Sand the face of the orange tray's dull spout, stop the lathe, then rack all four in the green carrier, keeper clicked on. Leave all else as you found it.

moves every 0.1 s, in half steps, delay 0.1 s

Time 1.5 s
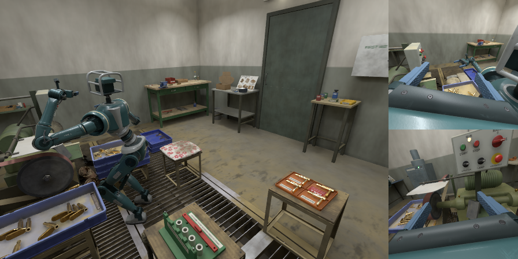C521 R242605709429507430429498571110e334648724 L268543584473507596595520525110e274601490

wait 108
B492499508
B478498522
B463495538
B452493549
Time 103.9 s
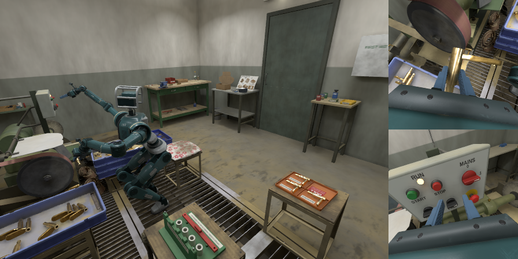C521 R166574699413531463461500592044e269608721 L274665545434573519559534573026e378622500

hold
hold
hold
hold
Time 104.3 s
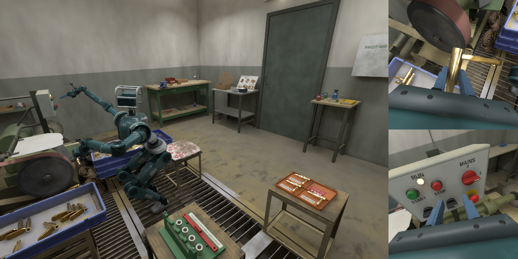C521 R166574699413531463461500592044e269608721 L274665545434573519559534573026e378622500

hold
hold
hold
hold
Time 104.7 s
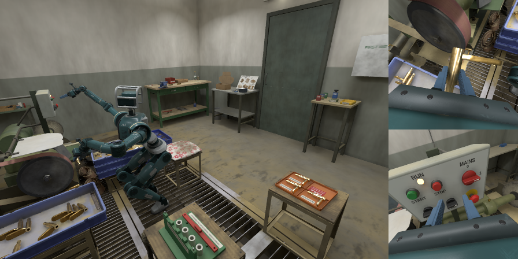C521 R166574699413531463461500592044e269608721 L274665545434573519559534573026e378622500

hold
hold
hold
hold
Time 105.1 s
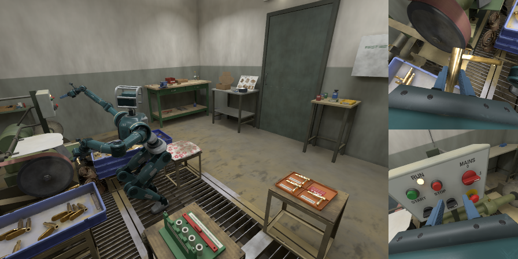C521 R166574699413531463461500592044e269608721 L274665545434573519559534573026e378622500

hold
hold
hold
hold
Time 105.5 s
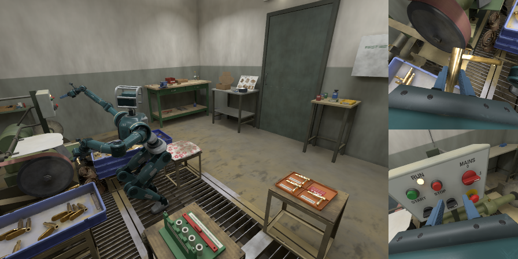C521 R166574699413531463461500592044e269608721 L274665545434573519559534573026e378622500

hold
hold
hold
hold
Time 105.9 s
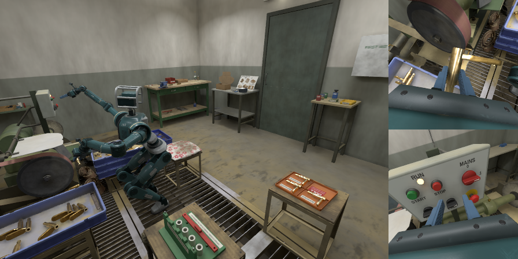C521 R166574699413531463461500592044e269608721 L274665545434573519559534573026e378622500

hold
hold
hold
hold
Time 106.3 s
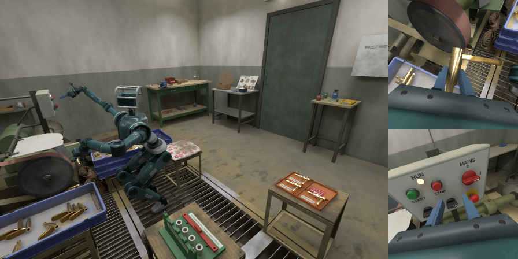C521 R166574699413531463461500592044e269608721 L274665545434573519559534573026e378622500

hold
hold
hold
hold
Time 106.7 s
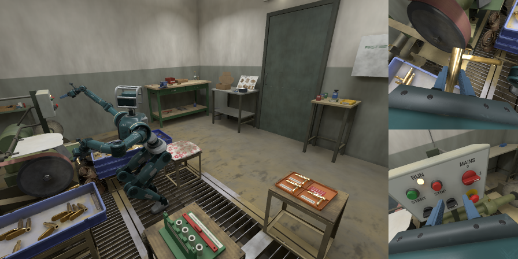C521 R166574699413531463461500592044e269608721 L274665545434573519559534573026e378622500

hold
hold
hold
hold
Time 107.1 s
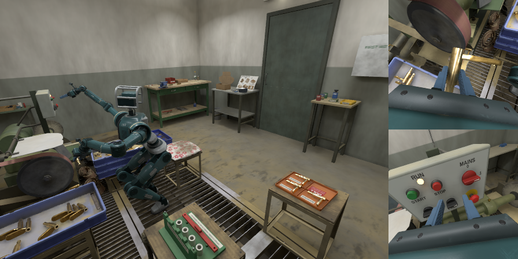C521 R166574699413531463461500592044e269608721 L274665545434573519559534573026e378622500

hold
hold
hold
hold
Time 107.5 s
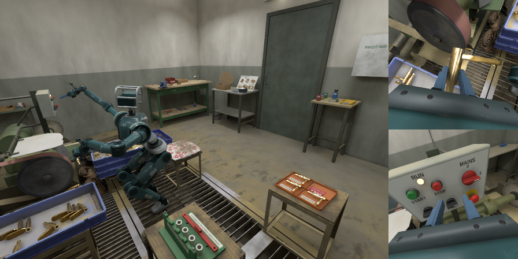C521 R166574699413531463461500592044e269608721 L274665545434573519559534573026e378622500

hold
hold
hold
hold
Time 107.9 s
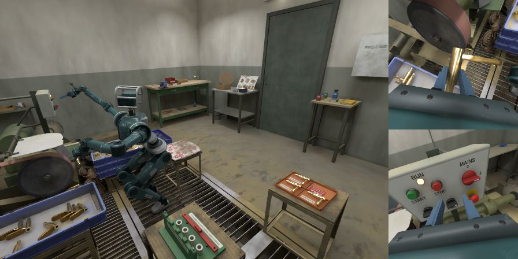C521 R166574699413531463461500592044e269608721 L274665545434573519559534573026e378622500

hold
hold
hold
hold
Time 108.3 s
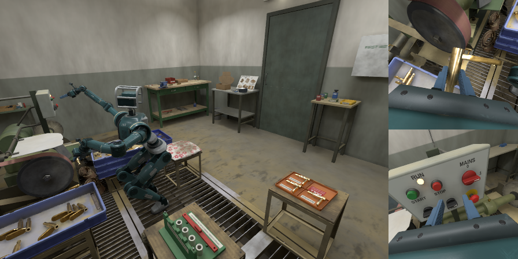C521 R166574699413531463461500592044e269608721 L274665545434573519559534573026e378622500

hold
hold
hold
hold
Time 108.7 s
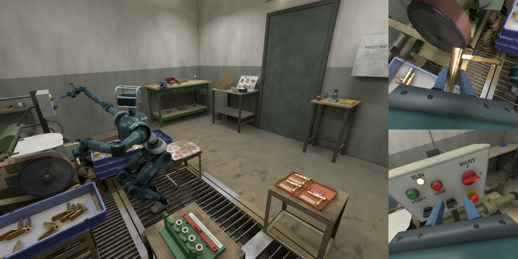C521 R166574699413531463461500592044e269608721 L274665545434573519559534573026e378622500

hold
hold
hold
hold
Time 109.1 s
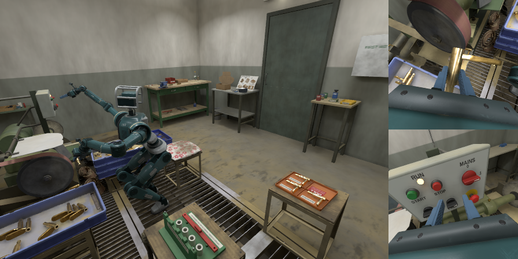C521 R166574699413531463461500592044e269608721 L274665545434573519559534573026e378622500

hold
hold
hold
hold
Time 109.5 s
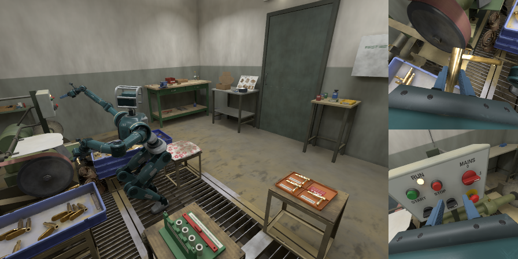C521 R166574699413531463461500592044e269608721 L274665545434573519559534573026e378622500

hold
hold
hold
hold
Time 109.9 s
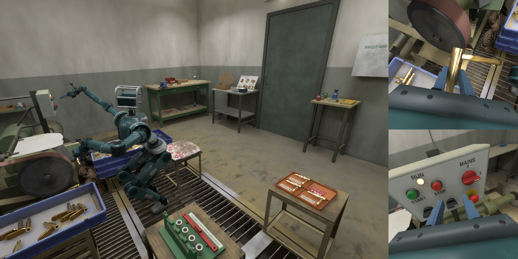C521 R166574699413531463461500592044e269608721 L274665545434573519559534573026e378622500

hold
hold
hold
hold
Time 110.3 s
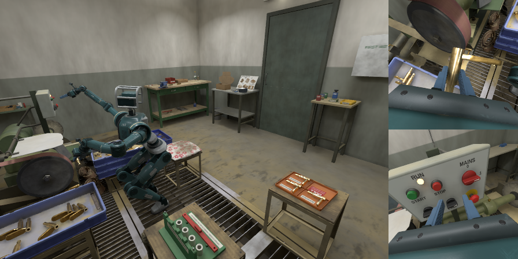C521 R166574699413531463461500592044e269608721 L274665545434573519559534573026e378622500

hold
hold
hold
hold
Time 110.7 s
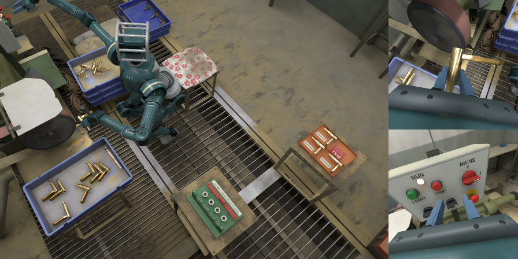C561 R214785615413531462460500592044e317819637 L324876462434573518558534574026e428833417

hold
hold
hold
hold
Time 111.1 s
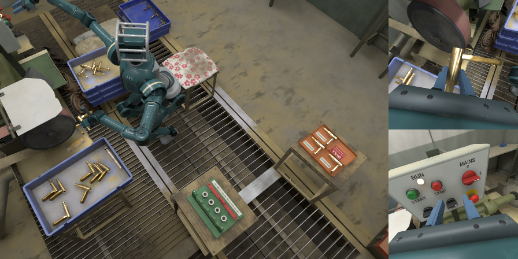C561 R214785615413531462460500592044e317819637 L324876462434573518558534574026e428833417

hold
hold
hold
hold
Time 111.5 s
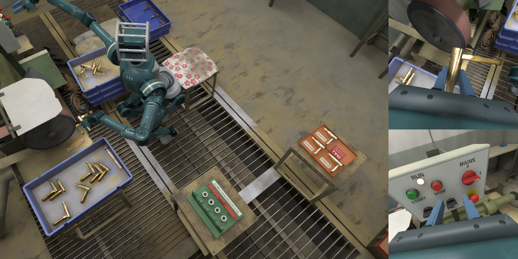C561 R214785615413531462460500592044e317819637 L324876462434573518558534574026e428833417

hold
hold
hold
hold
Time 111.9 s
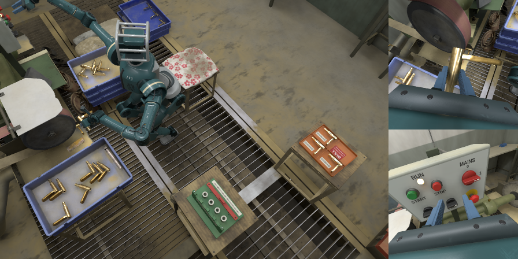C561 R214785615413531462460500592044e317819637 L324876462434573518558534574026e428833417

hold
R486498490
R471496476
R462496468
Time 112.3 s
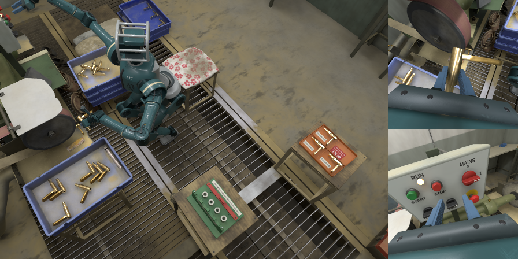C561 R212785613413531462460500592044e316817635 L324876462434573518558534574026e428833417

R463498470
R469498476499500503500
R477498482
R484500488e488498483
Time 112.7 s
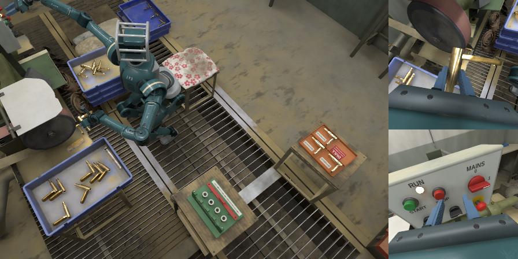C561 R205784607413530462460500591044e313813629 L324876462434573518558534574026e428833417

R488500489500500500500
R492500494
R497500499
R514500510
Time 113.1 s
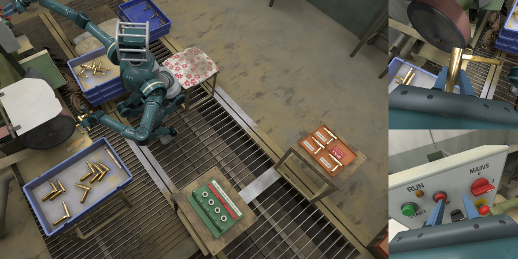C561 R203784606413530461459500591044e311812627 L324876462434573518558534574026e428833417

R532500521
R552504532499502498500
R570508534501502496500
R583518522502504493500
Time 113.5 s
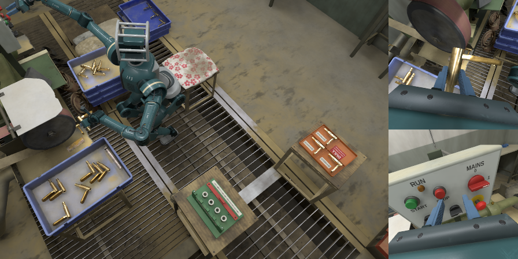C561 R211785610413531462460500592044e316818636 L324876462434573518558534574026e428833417

R588526505505508490500
R591532494506510486500
R591534490504508486500
R593534489504508486500
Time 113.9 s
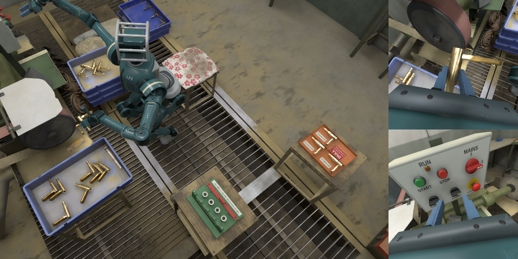C561 R230790611414539468466500594044e322829645 L324876462434573518558534574026e428833417

R591534490505510484500
R589532488505510484500
R581532491504508486500
R567526493503506489500
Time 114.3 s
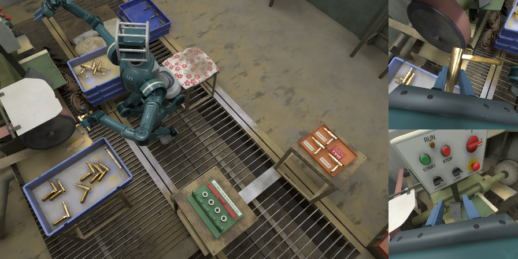C561 R249797608416548475472500596044e324836647 L324876462434573518558534574026e428833417

R551520494503504491500
R528510495
R510504499
R502500499499500498500
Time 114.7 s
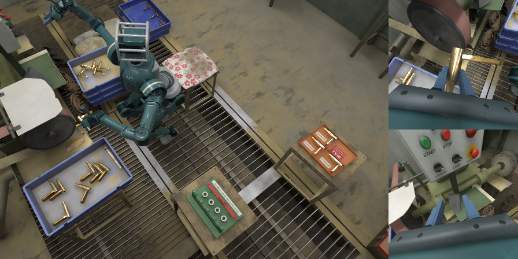C561 R258801607418552479475500597044e325838648 L324876462434573518558534574026e428833417

R500500500
hold
hold
hold
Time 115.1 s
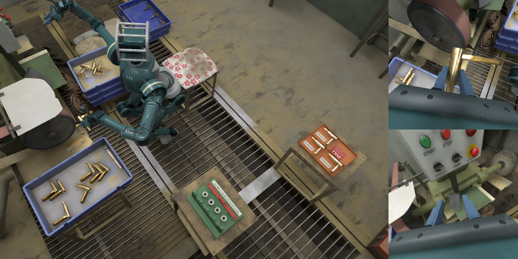C561 R258801607418553478475500597044e325837648 L324876462434573518558534574026e428833417

hold
hold
hold
hold
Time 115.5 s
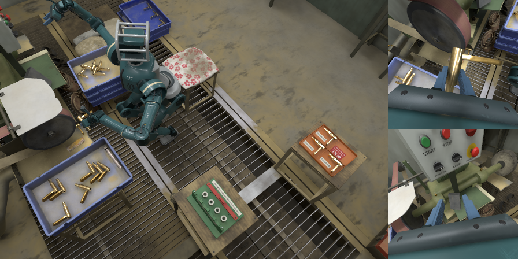C561 R258801607418553478475500597044e325837648 L324876462434573518558534574026e428833417

hold
hold
hold
hold
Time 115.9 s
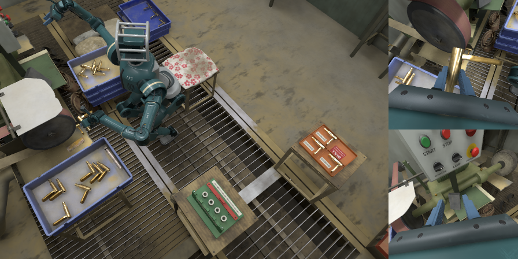C561 R258801607418553478475500597044e325837648 L324876462434573518558534574026e428833417

hold
hold
hold
hold
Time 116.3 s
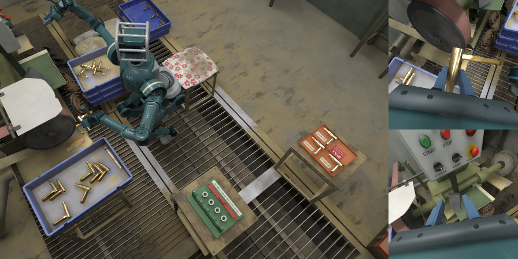C561 R258801607418553478475500597044e325837648 L324876462434573518558534574026e428833417

hold
hold
hold
hold
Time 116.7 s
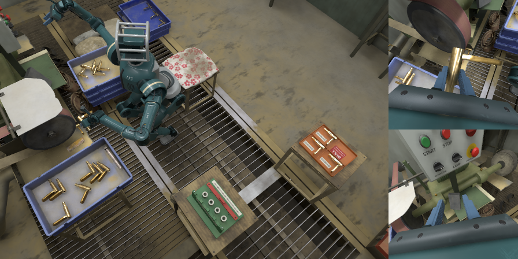C561 R258801607418553478475500597044e325837648 L324876462434573518558534574026e428833417

hold
hold
hold
hold
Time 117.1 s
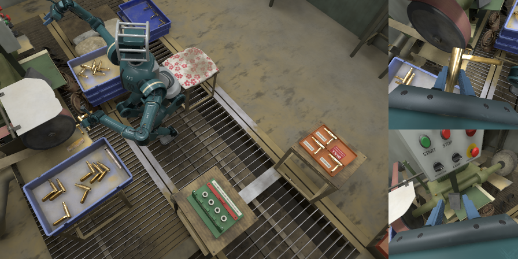C561 R258801607418553478475500597044e325837648 L324876462434573518558534574026e428833417

hold
hold
hold
hold
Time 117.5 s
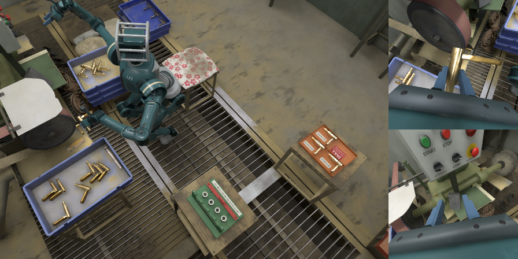C561 R258801607418553478475500597044e325837648 L324876462434573518558534574026e428833417

hold
hold
B500502503
B499505508
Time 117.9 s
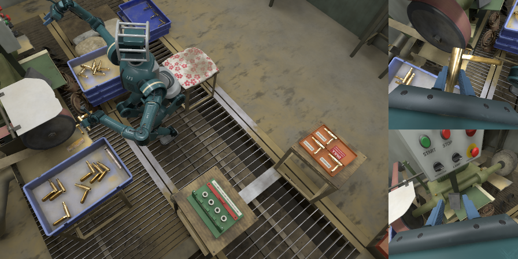C561 R258801607418553478475500597044e325837647 L324876462434573518558534574026e428833417

B499508512
B499511516
B499513519
B498516523
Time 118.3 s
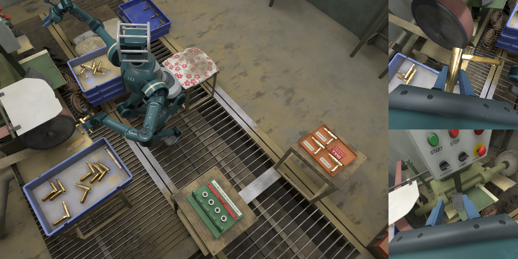C561 R258801598419553475471500596044e323837640 L330876455433573515555534576026e437833415

B497518526
B497520530
B497522533
B497525537
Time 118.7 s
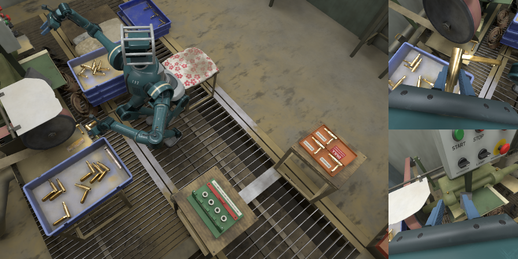C561 R260801580421553469463500593044e322837625 L344876443432573510549534580026e455833411

B496527540
B496528542
B495530545
B495532547
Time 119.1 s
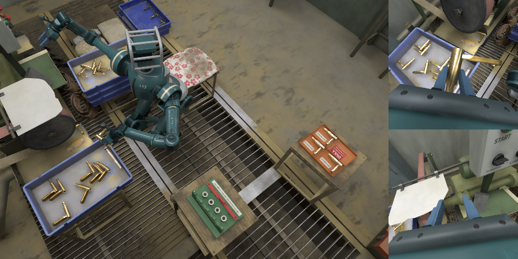C561 R266801552425553459452500588044e321837604 L365876427432573502539534586026e481833408

B495534550
B495535552
B494536554
B494537555
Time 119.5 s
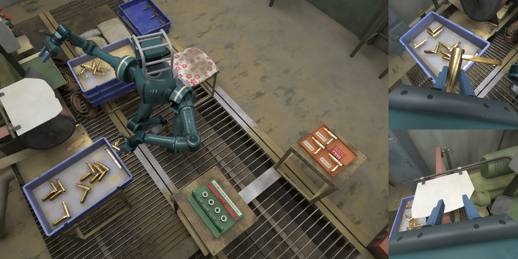C561 R278801519433553449439500580044e325837579 L395876410432573491525534591026e512833410

B494538557
B494539558
B494539559
B493540560
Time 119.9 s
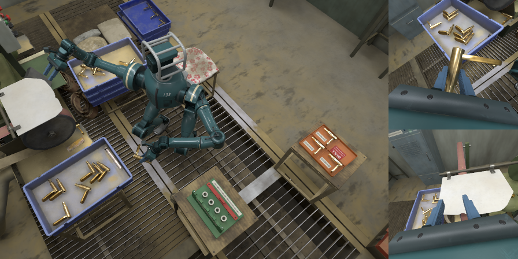C561 R297801485442553438427500568044e333837551 L431876397435573480509534593026e547833417

B493540560
B493540560
B494540560
B494540560
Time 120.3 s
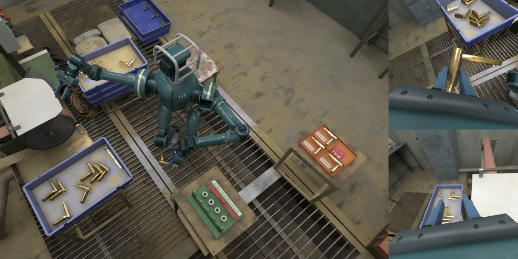C561 R323801453454553428416500554044e346837524 L471876391439573468492534594026e581833431

B494540559
B493539558
B494538557
B494537556
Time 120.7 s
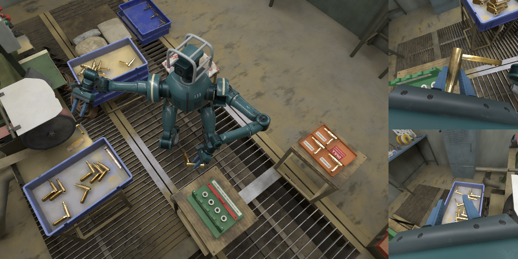C561 R354801426468553422408500538044e364837501 L510876391446573458476534591026e612833450

B494536554
B494535552
B495534550
B496533548
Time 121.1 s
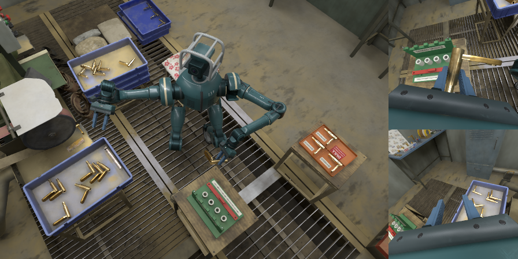C561 R385801407481553417403500523044e383837483 L545876398453573450462534586026e636833472

B496531546
B496529543
B496527540
B496525537
